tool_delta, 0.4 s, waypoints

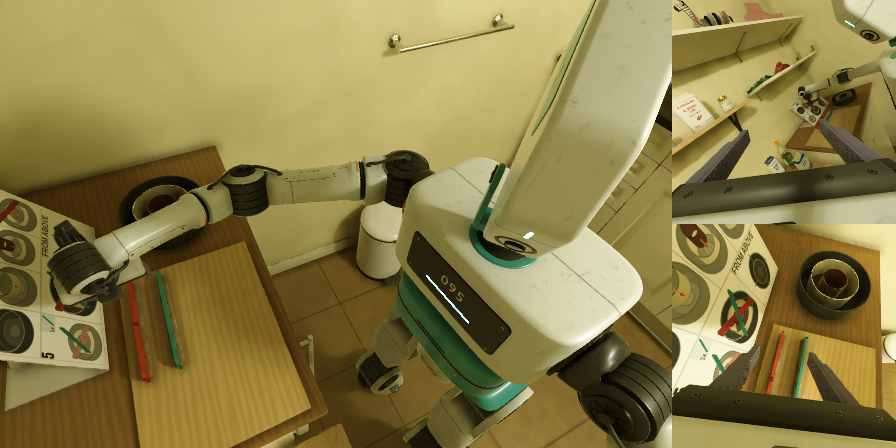R -423 714 413, -24 88 41, 86 0 52, 88. L 260 400 -61, -94 7 33, 33 42 85, 128. Base. Camera 845, 2 77 64, 100 -3 0

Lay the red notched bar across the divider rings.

R459484507495501510500 L500500500500500500500 B500500500
